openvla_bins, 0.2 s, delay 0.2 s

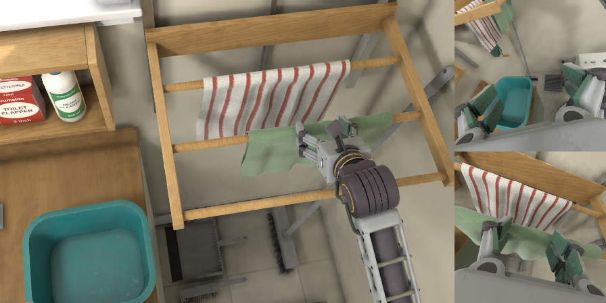R 188 -38 1069, -18 -44 88, 98 -15 12, 76. L -326 333 946, 67 -12 74, 51 79 -33, 112. Camera 1428, 6 -43 -90

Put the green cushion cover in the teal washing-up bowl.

127 127 128 128 128 128 173 128 128 128 128 128 128 255
